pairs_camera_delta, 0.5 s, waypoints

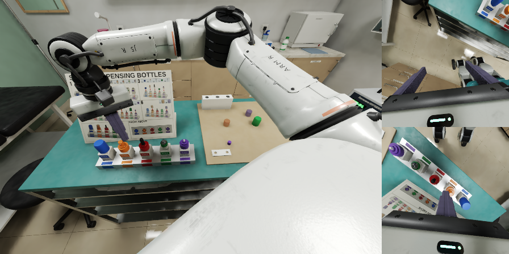R -231 31 441, -1 69 72, -83 40 -39, 0. L -404 198 130, 0 69 72, 81 -42 41, 128. Base. Head -36 46. Camera 481, 0 -69 -72

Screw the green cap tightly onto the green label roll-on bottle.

R: position x=+171 y=-55 z=+55 rotation rx=-0.2 ry=-22.5 rz=-23.5 grip=+51 | L: position x=+1 y=+0 z=+0 | base forward=+0 left=+0 turn_left=+0.0
